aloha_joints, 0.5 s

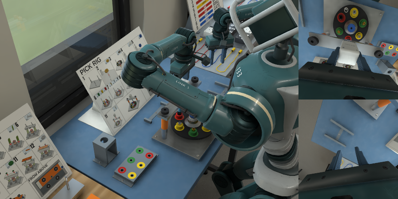R joints 121 74 -116 130 -81 87 -81, 334 -288 958, 0 0 -100, 70 71 0, 41. L joints 112 16 -99 110 -70 81 -90, 350 1 994, 0 0 -100, 0 100 0, 50. Torso joints 356. Base. Camera -139 934 1780, 44 -64 -63, -83 -56 -1
[1.963, 0.285, -1.730, 1.917, -1.230, 1.412, -1.570, 0.45, 2.110, 1.286, -2.028, 2.276, -1.418, 1.526, -1.412, 0.37, 0.356, 0.000, 0.000, 0.000]

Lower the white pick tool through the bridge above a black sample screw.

[1.963, 0.285, -1.730, 1.917, -1.231, 1.413, -1.570, 0.56, 2.110, 1.286, -2.028, 2.276, -1.417, 1.526, -1.412, 0.37, 0.356, 0.000, 0.000, 0.000]
